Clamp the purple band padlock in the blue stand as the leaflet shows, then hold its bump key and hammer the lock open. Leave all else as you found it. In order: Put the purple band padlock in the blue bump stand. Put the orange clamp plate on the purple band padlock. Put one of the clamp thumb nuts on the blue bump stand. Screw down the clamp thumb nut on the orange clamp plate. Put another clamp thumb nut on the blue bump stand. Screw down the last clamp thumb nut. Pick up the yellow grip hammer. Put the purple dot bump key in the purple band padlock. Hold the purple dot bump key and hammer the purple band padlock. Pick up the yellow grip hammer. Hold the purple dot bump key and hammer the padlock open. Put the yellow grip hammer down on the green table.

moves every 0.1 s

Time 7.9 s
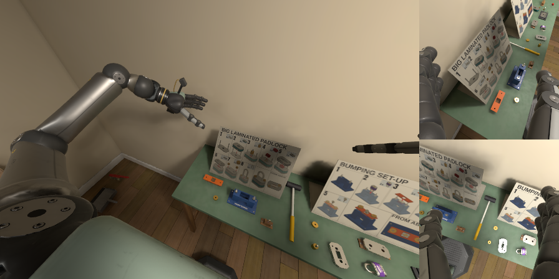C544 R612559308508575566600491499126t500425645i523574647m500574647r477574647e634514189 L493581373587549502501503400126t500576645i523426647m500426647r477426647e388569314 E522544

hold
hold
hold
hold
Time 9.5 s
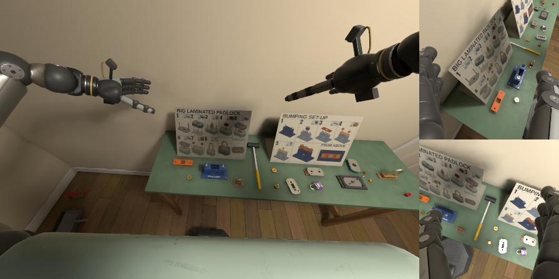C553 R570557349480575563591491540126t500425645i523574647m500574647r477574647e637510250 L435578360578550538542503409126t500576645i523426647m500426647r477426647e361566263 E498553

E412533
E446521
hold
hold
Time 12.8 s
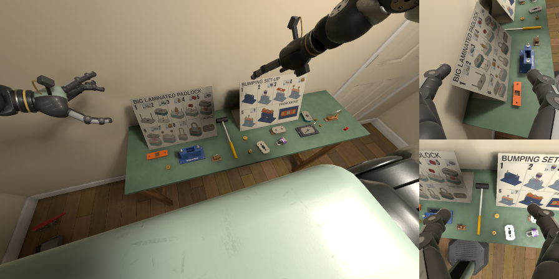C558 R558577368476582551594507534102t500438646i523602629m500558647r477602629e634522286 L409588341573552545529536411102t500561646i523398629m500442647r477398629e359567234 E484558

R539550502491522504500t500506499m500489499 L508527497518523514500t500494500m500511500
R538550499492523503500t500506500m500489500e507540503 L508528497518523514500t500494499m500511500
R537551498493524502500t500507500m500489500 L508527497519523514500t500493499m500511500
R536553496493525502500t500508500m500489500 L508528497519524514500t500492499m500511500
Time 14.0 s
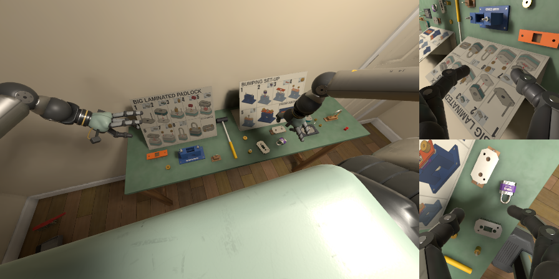C558 R603648362518595526569506428056t500458645i523602629m500532646r477602629e629532301 L418626338567573513427568495054t500538645i523398629m500466647r477398629e364563255 E484558

R519543493495519498500t500502500m500501500 L503526499516526512500t500495499i500502502m500509498r500502502
R515537495497513498500t500504500m500502500 L504526498516527512500t500498500i500499500m500501500r500499500
R512531498498507499500i500502498r500502498 L504525499515526512500t500498500m500498500
R508523500 L504524499515526512500m500496501
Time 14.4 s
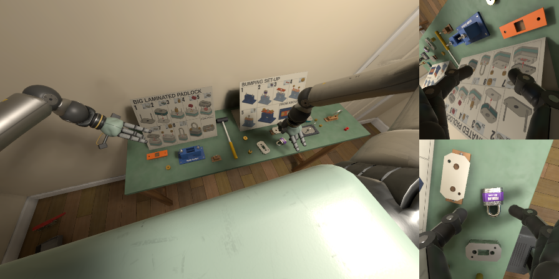C558 R610666360526595516552500415055t500461645i523601631m500535646r477601631e619535314 L419638338557582506423551540048t500535645i523397629m500470646r477397629e367563261 E484558

R505517501 L503524500515526512500
R502508501 L502525501515527512500
L502525501514527512500
L502524501513527511500
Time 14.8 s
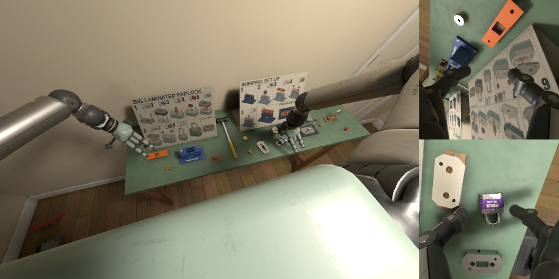C558 R612670361526595515552500415055t500462645i523601631m500535646r477601631e617538316 L420649339544590504441525577050t500535645i523399630m500467647r477399630e370564266 E484558

R500499498 L502523500513526511500
L502521501512523510500
L503520500510520509500
L504523501507513506500
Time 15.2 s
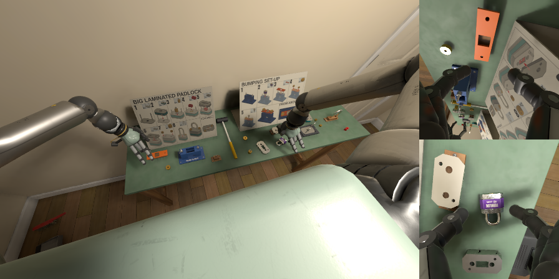C558 R612671361525595516552500415055t500462645i523601631m500535646r477601631e617538316 L421659340532594506470504595050t500535645i523399630m500467647r477399630e373565270 E484558

L506526501504508503500
L506523500
L505517500
L503509499
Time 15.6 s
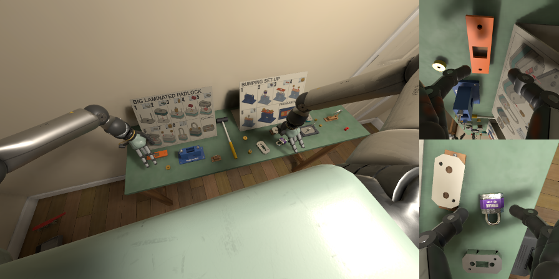C558 R612671361525595516552500415055t500462645i523601631m500535646r477601631e617538316 L423670340530595507477500597050t500535645i523399630m500467647r477399630e376570272 E484558

L500501499
hold
hold
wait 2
R499498498 L499499498
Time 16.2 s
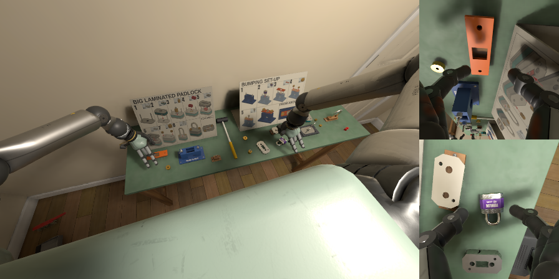C558 R612671361525595516552500415055t500462645i523601631m500535646r477601631e617538316 L423670341530595507477500597050t500535645i523399630m500467647r477399630e376570272 E484558

L499499497
hold
R500498499
hold
hold
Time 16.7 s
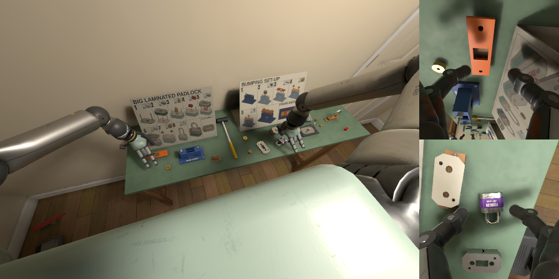C558 R612670361525595516552500415055t500462645i523601631m500535646r477601631e617538316 L423670340530595507477500597050t500535645i523399630m500467647r477399630e376570272 E484558

R501509498t500503500i500502498m500497500r500502498e469488525
R502511498i500501499m500496500r500501499e453483536
Rt500508499i500499500m500488498r500499500e467490523
Rt500502500i500502498m500499500r500502498
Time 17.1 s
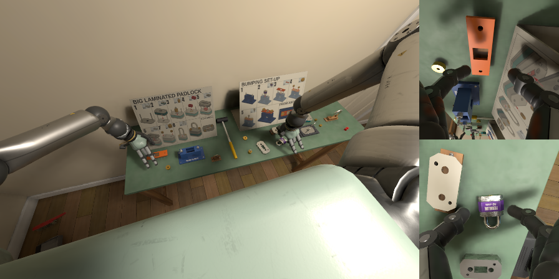C558 R612673361526595516552500415047t500465645i523600632m500530646r477600632e605533325 L423670340530595507477500597050t500535645i523399630m500467647r477399630e376570272 E484558

Rt500505499i500502498m500494499r500502498
R501499498t500499500i500504496m500504501r500504496
Rt500501500m500500501
Rt500504501i500504496m500497501r500504496
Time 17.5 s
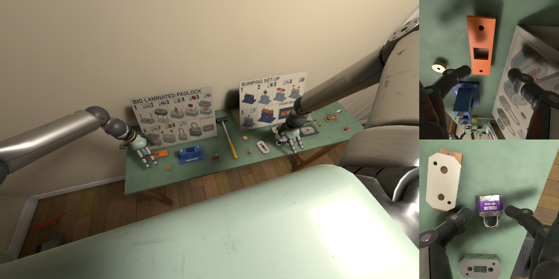C558 R612673361525595516552500415044t500468644i523598633m500529646r477598633e604533326 L423670340530595507477500597050t500535645i523399630m500467647r477399630e375570272 E484558

hold
Rt500504500m500496500
Rt500501500
Rt500505499i500503497m500493499r500503497
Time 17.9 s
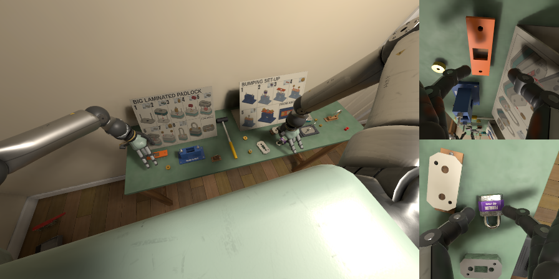C558 R612673361526595516552500415035t500471645i523598633m500525646r477598633e605533325 L423670340530595507477500597050t500535645i523399630m500467647r477399630e376570272 E484558

Rt500501500i500505496m500499500r500505496
Rt500501500m500499500
Rt500501500i500503498m500502500r500503498
Ri500503497r500503497
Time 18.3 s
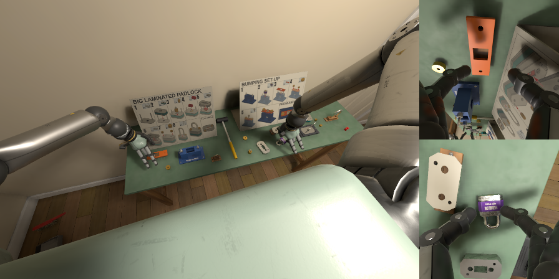C558 R612673361525595516552500415032t500473645i523601631m500523646r477601631e605533325 L423670340530595507477500597050t500535645i523399630m500467647r477399630e376570272 E484558

R500498498
R499492498
R497485497
R494481496
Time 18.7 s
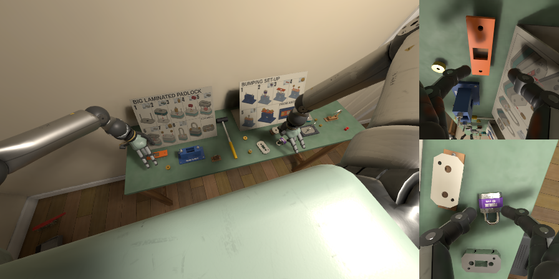C558 R611669360525595516552500415032t500474645i523603629m500524646r477603629e605530324 L423670340530595507477500597050t500535645i523399630m500467647r477399630e376570272 E484558

R492480494
R490480492
R488482491
R487483491
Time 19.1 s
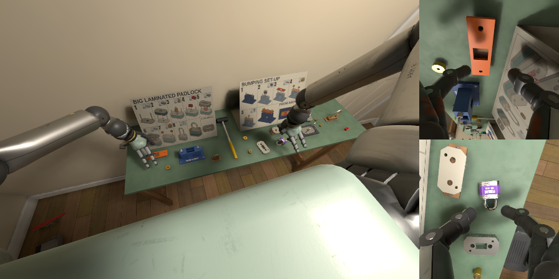C558 R607661357525595516552500415032t500474645i523603629m500524646r477603629e606523322 L423670340530595507477500597050t500535645i523399630m500467647r477399630e376570272 E484558

R488482492
R492481494
R495483496
R498490497
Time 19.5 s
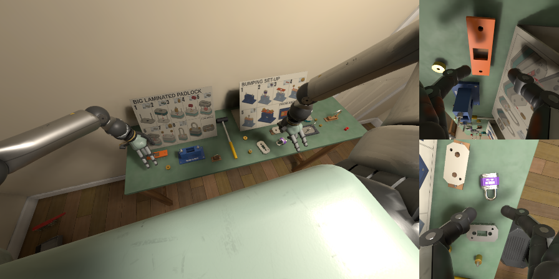C558 R604654355525595516552500415032t500474645i523603629m500524646r477603629e606517319 L423670340530595507477500597050t500535645i523399630m500467647r477399630e376570272 E484558

hold
hold
hold
hold
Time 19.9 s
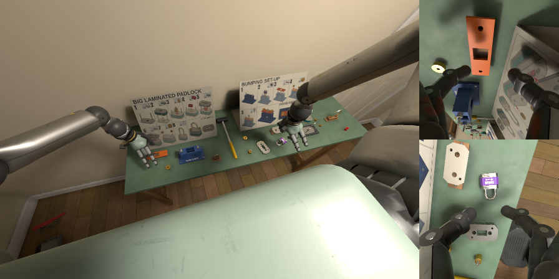C558 R604654355525595516552500415032t500474645i523603629m500524646r477603629e606517319 L423670340530595507477500597050t500535645i523399630m500467647r477399630e376570272 E484558

Re510508496
R499498499e524517488
Re528523485
Re525524486
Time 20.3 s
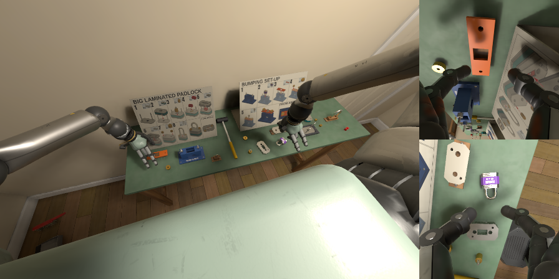C558 R603654355525596516552500415032t500474645i523603629m500524646r477603629e615523314 L423670340530595507477500597050t500535645i523399630m500467647r477399630e376570272 E484558

Re522526487
Re520527487
Re516525488
Re513522489
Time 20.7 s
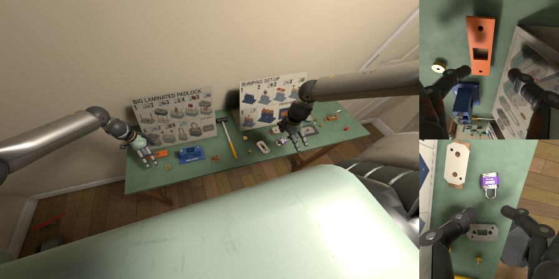C558 R603654355525596515552500415032t500474645i523603629m500524646r477603629e624533307 L423670340530595507477500597050t500535645i523399630m500467647r477399630e376570272 E484558

Re510520491
Re508519493 Le502496504
Re505517496
Re503511497
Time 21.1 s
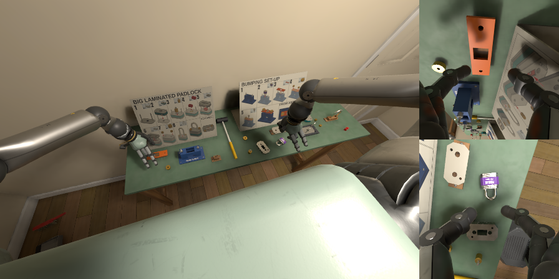C558 R603654355525596515552500415032t500474645i523603629m500524646r477603629e628542303 L423670340530595507477500597050t500535645i523399630m500467647r477399630e376569272 E484558

hold
hold
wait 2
R500498499
R502498499501500499500
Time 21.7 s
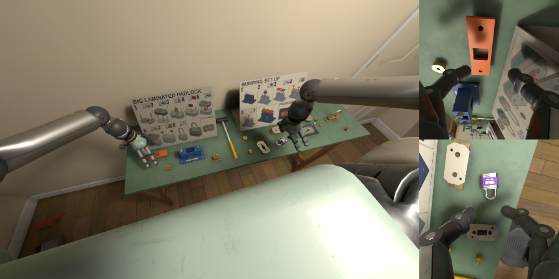C558 R603654355525595515552500415032t500474645i523603629m500524646r477603629e629543302 L423670340530595507477500597050t500535645i523399630m500467647r477399630e376569272 E484558

R504497499
R506497499
R508496499500501499500
R509495498501502499500e500494499
